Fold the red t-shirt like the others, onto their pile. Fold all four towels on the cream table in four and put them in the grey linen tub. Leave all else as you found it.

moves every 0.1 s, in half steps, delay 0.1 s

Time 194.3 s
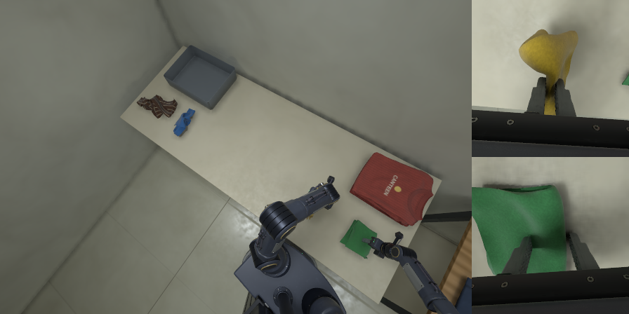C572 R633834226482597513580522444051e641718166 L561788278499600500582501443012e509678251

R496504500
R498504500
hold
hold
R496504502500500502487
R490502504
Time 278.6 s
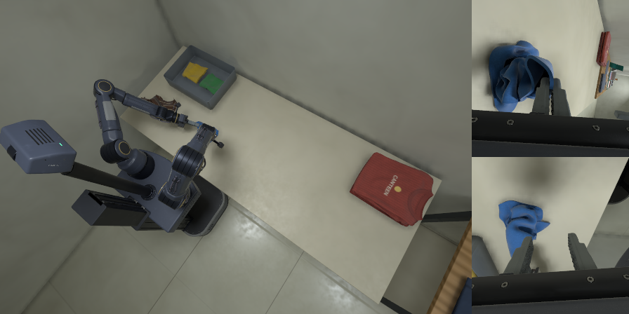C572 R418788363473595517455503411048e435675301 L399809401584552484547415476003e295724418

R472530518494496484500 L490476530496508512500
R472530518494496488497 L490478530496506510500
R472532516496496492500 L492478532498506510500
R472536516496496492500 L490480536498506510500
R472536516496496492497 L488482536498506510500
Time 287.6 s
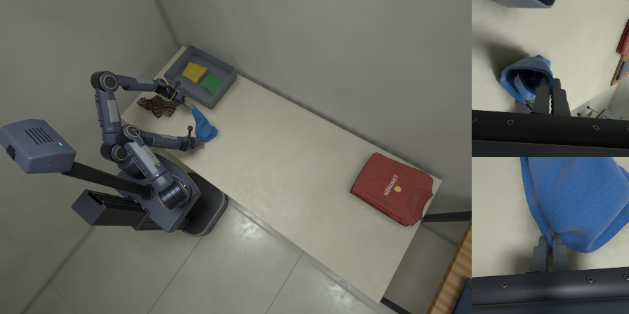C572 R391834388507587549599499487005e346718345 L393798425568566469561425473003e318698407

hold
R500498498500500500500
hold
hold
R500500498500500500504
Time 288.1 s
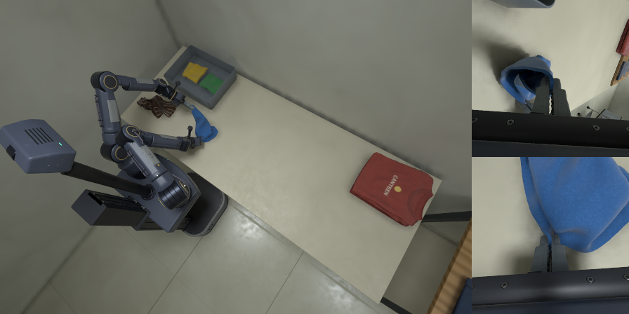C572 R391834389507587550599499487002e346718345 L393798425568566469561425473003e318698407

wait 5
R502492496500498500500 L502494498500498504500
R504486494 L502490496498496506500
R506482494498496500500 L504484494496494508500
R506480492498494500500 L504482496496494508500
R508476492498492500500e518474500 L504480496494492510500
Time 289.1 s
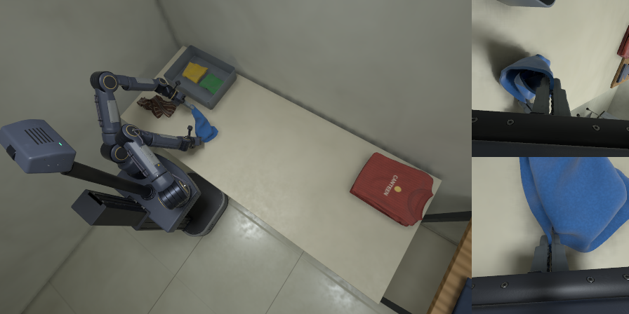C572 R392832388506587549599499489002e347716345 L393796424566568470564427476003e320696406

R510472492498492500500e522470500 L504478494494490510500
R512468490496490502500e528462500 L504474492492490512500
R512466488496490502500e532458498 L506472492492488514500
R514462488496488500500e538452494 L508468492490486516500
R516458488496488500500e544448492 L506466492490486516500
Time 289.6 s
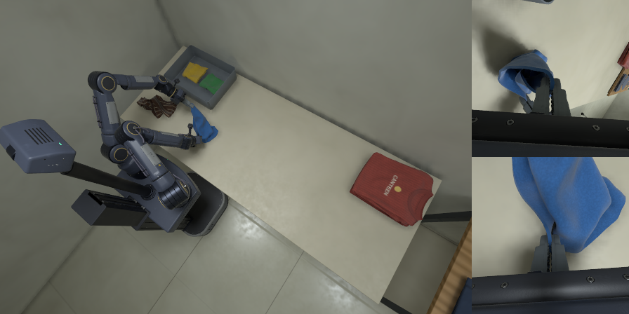C572 R394825386502588547600500497002e353707344 L394790423562573471573433487003e323690400

R516454486496488500500e546446488 L506468492490486516500
R516456486496488500500e546448484 L506468490490486516500
R518454484494486500500e548448480 L508468490490486518500
R520454484494486500500e550448478 L508468488490486518500
R522454486496484500500 L508468490490486516500
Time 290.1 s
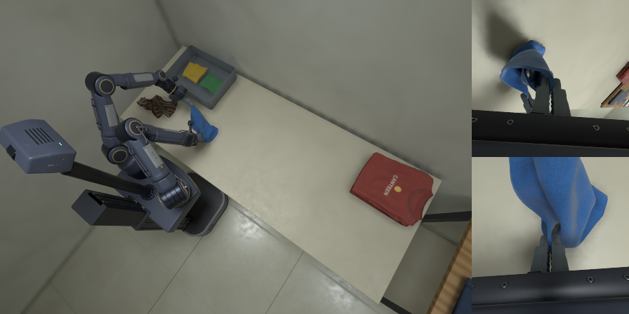C572 R399813383497590543600500508002e365693340 L396782422554579471583444503003e327683393

R522454488496482498500 L506470490492484514500
R524452488496482498500 L508470488492482512500
R526450488496482498500 L508468486494482512500
R530450488496482498500e522472472 L508468488494480512500
R532450488496482498500e512480474 L508468486492480514500
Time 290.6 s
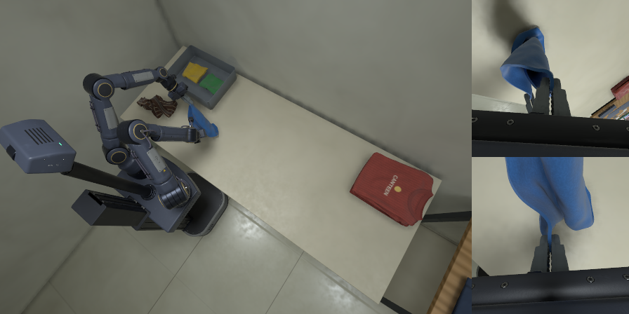C572 R405800380491592538597499524002e377680331 L398774419548584473588456519003e330678386

R532450490496482498500 L506470486492482514500
R532450490496482500500 L506470486494482512500
R534448492496480500500 L508470486494482512500
R534450490496480498500 L506472484494482514500
R536450492496482498500 L506470484492480514500
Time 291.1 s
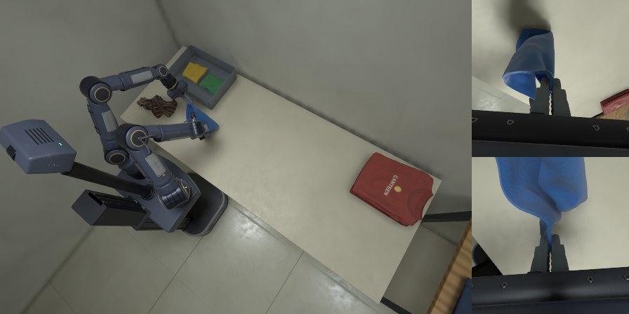C572 R414787377486593533592500540002e380675325 L400766416542587476587468537003e332675379

R534452492496482498500 L506470484492480512500
R534450492496482498500 L506472484494482512500
R534452492496482498500 L506474484494482512500
R534452494496482498500 L506474484494482512500
R532454494498482498500 L506474484494482512500
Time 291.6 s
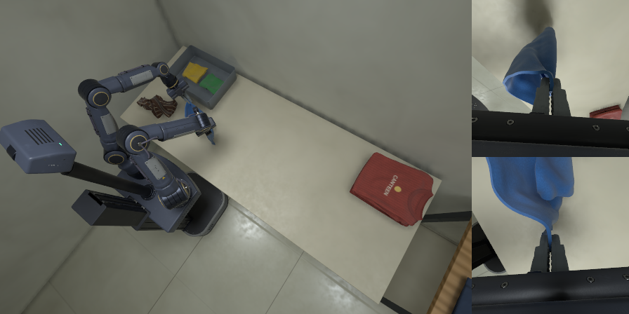C572 R423774376483595527584500554002e383672320 L402759412536590477582481554003e334672373

R532454494498482498500 L506474484496482512500
R532456492498484498500 L506476484500484510500
R532456494498484498500 L506476484500484508500
R532456496500484498500 L504476484500484508500
R532456496498484498500 L504478484500484510500
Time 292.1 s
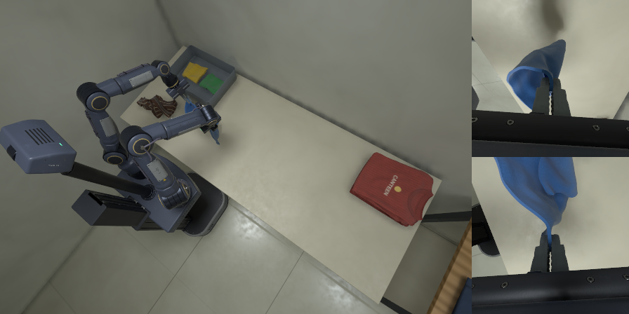C572 R432762374481596522574500567002e388670318 L404752409530593480574490567003e335670367

R532458496498484500500 L506478484500484510500
R530460498500486500500 L504480486500486510500
R528464498500488498500 L504482486498488508500
R526466498498488498500 L502484486498488506500
R522470500498488498500 L502486488500488506500
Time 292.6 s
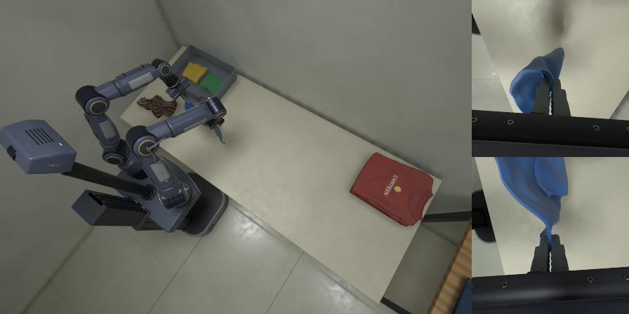C572 R441751374479596518565500576002e394670317 L405747405525595483565497576003e336669363

R520474500500490498500 L502488490500490506500
R516478498500492500500 L502490490500492506500
R514480498500492500500 L500490492500492504500
R510484498 L500492492500494502500
R506490498500496500500 L498494496500496502500
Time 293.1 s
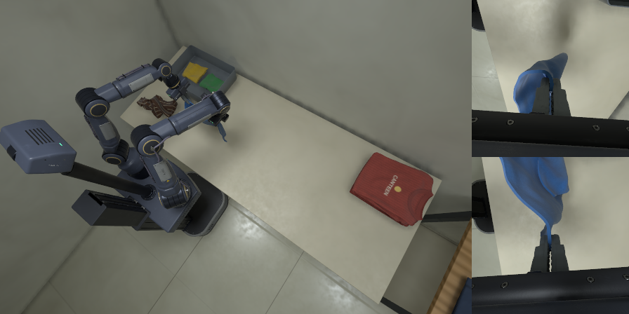C572 R446745374478596515558500582002e398670318 L406744403521597485558500581003e337668360

R500496498
L500498498
hold
hold
hold
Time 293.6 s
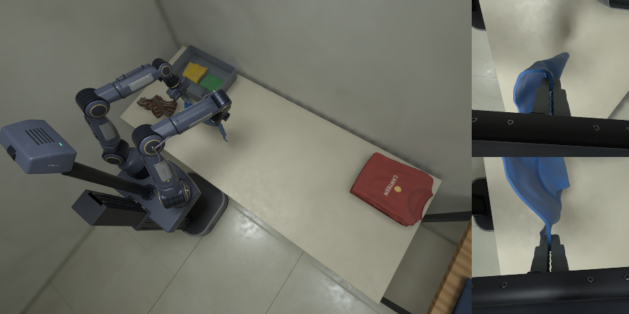C572 R447744374478596515556500583002e399670318 L406744402521597486557500582003e337668359

hold
R496498500
hold
hold
hold
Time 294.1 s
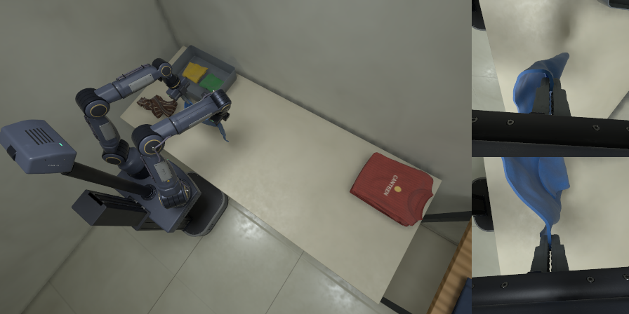C572 R447744374478596515557500583002e399670319 L406744402521597486557500582003e337668359

hold
hold
hold
hold
hold
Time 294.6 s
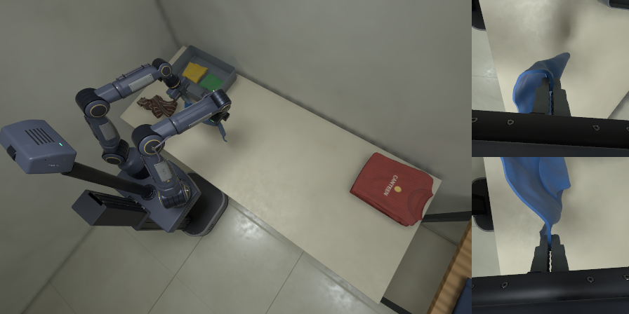C572 R447744374478596515557500583002e399670319 L406744402521597486557500582003e337668359

hold
hold
hold
hold
hold
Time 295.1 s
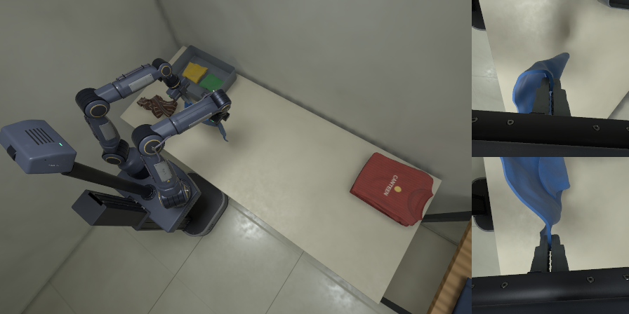C572 R447744374478596515557500582002e399670319 L406744402521597486557500582003e337668359

hold
hold
hold
hold
hold
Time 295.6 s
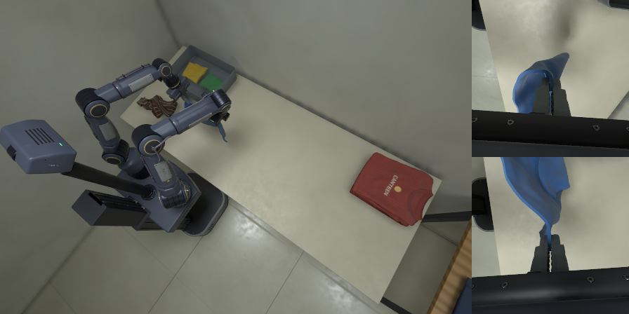C572 R447744374478596515557500582002e399670319 L406744402521597486557500582003e337668359

hold
hold
hold
hold
hold
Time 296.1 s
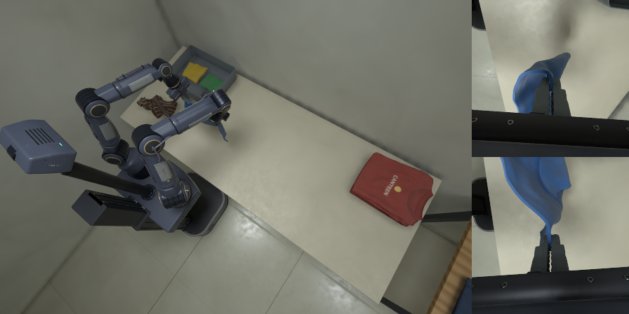C572 R447744374478596515557500582002e399670319 L406744402521597486557500582003e337668359

hold
hold
hold
hold
hold
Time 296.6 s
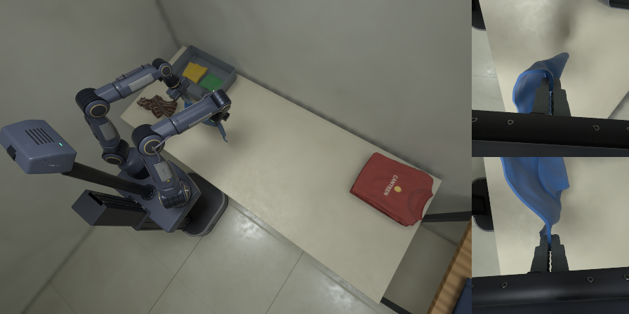C572 R447744374478596515557500582002e399670319 L406744402521597486557500582003e337668359

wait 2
R504506494 L498506498
R510512488 L498512498
R518518484 L498520498
R522522482500500498500 L498524498
R524526482 L496526498
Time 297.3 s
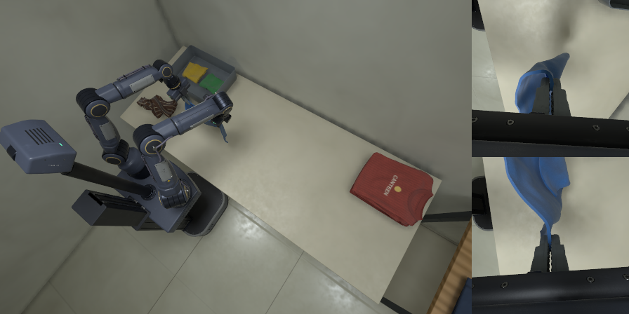C572 R449746372478596515556500583002e400671319 L406746402521597486557500582003e338669360

R524526482 L496526500500500498500
R524526482 L498526500
R524526482 L498526498
R524526480 L498524498
R524524480 L496524498
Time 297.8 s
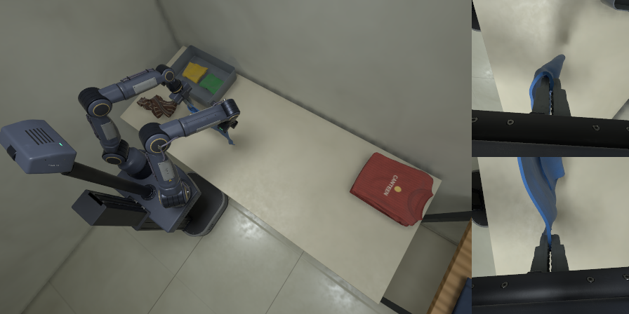C572 R456754368479597515557500582002e404672321 L406754402521597485557500582003e339669361

R518520486 L498520498
R514516488 L498516498
hold
L496502500
hold
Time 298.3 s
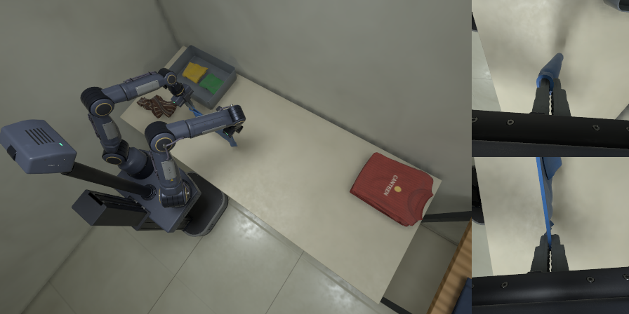C572 R461759365479597515557500582002e408673322 L406759402522596485557500582003e340670362

hold
hold
hold
hold
hold
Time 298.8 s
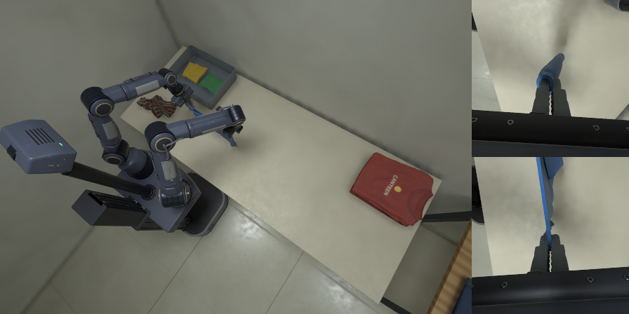C572 R461759365479597515557500582002e408673322 L406759402522596485557500582003e340670362

hold
hold
hold
hold
hold
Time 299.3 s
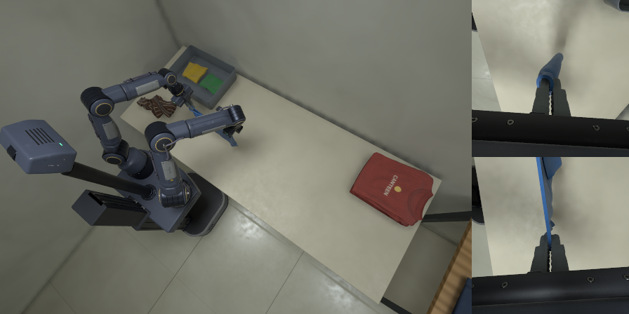C572 R461759365479597515557500582002e408673322 L406759402522596485557500582003e340670362

hold
hold
hold
hold
R500498498500502498500 L498498504500494500500
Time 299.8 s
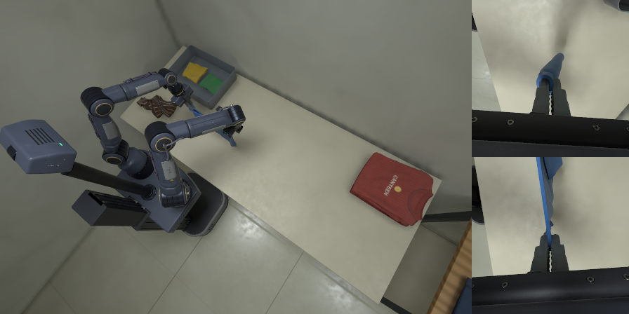C572 R461759365479597515557500582002e408673322 L406759402522596485557500582003e340670362

R502500498 L498500506500490500500
R500500500498502500500 L498500508500486502500
R500498500498504500500 L500500508502482500500e512502490
R500498500500504500500 L502500508502480500500
R498498500500504500500 L504498508500476498500
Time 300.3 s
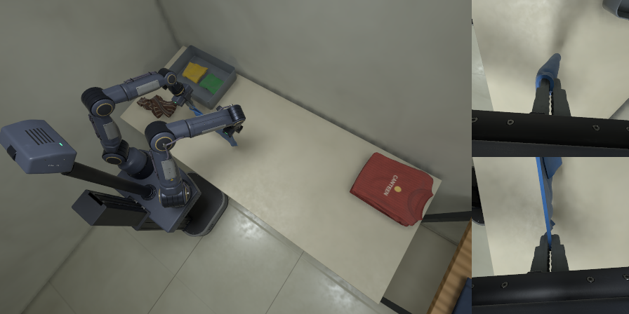C572 R461759365479597514558500581002e408674323 L406759404523596487549500587003e341670361

R498500500500504500500 L504498512500472498500
R498500502500506498500 L504500512500470498500
R498500502500506498500 L506500512500468496500
R498500502500506500500 L508500510500468496500
R498500502 L508500512498468494500
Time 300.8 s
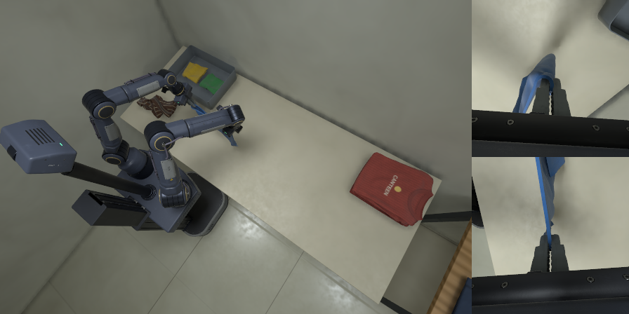C572 R461760366481597515562500578002e407674323 L408759407528596493525500597003e343670359

R498500502502506500500 L508502510498468494500
R496500504500506500500 L506502512498468494500
R496500502500506500500 L508500510498468494500
R498500502500506500500 L508500512496468492500
R498500502500506500500 L506500512496468492500
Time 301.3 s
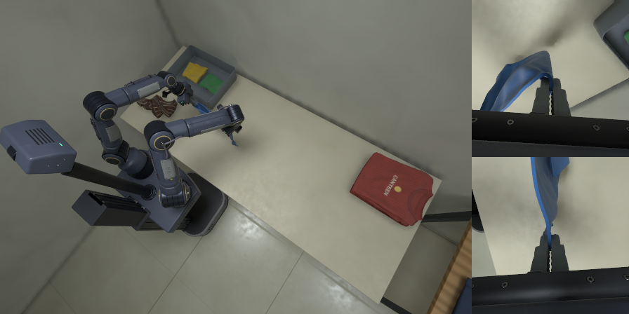C572 R460760367481597517566500575002e406674324 L411760410533594500496501600003e345671356

R498500502500506500500 L506500512496468492500
R498500502500506500500 L508500510496468492500
R498500502500506500500 L506500512496468492500
R498500504500506500500 L506500512496468490500
R498500502502506500500 L506500512494468490500
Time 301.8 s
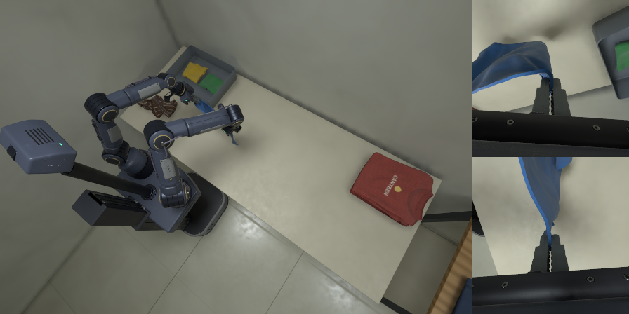C572 R460761367482597517570500572002e406675325 L413761414539592507467507594003e346671355

R498500502502506500500 L506500512494468490500
R498500502500506500500 L508500512494468490500
R498502502500506500500 L508500512494470488500
R498500502500506500500 L506500512494470488500
R498500500500506500500 L504502512492468488500
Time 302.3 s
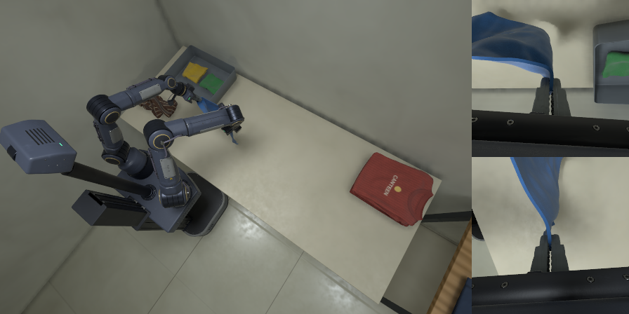C572 R461761369483597519574500568002e405675325 L416761417545588514443516580003e348672353

R498500500500506500500 L506502512492468488500
R498502502500508500500 L506500512492470490500
R498500502500508498500 L506500512490470492500
R498500500500506498500 L508500512488470494500
R498500500500506500500 L508500512486470496500e536518488
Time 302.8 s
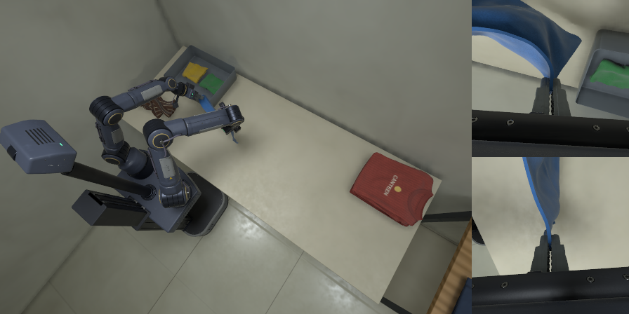C572 R460762369484597520578500563002e404675326 L417762421548585520425528559003e351673352

R498502500500506500500 L506500512488472496500e544522482
R498500500500504500500 L506500510488474496500e546526478
R498500500500504500500 L504502508490476496500e548532476
R498500502500504500500 L502502508490478498500e562544466
R498498502500504500500 L502500508492482498500e568554461
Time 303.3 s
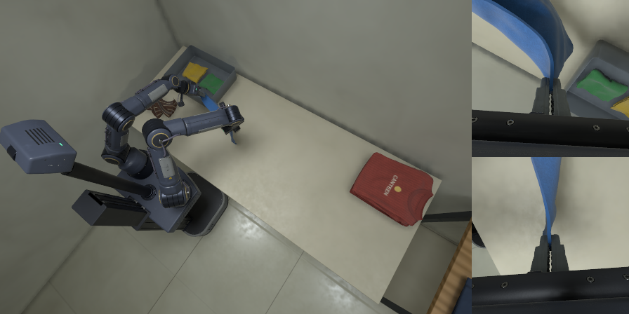C572 R460762370485597520580500560002e404675327 L420762424545586522414537535003e362679347

R498498500 L502500506494486498500e570562461
R498500500500502500500 L502498504498490498500e562562468
L502496500e538542480
R498498498 Le514518496
hold
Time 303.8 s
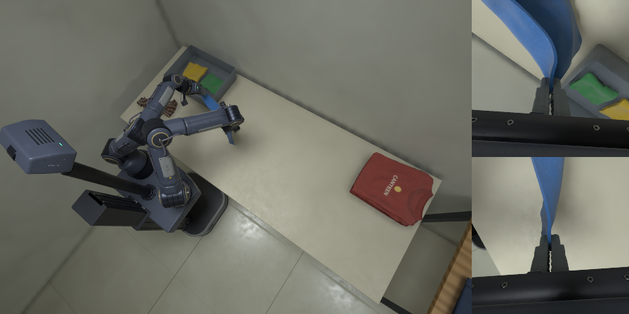C572 R460763370485597520581500558002e403675327 L421762426544587524411539523003e377692338

hold
hold
hold
L496498500
hold
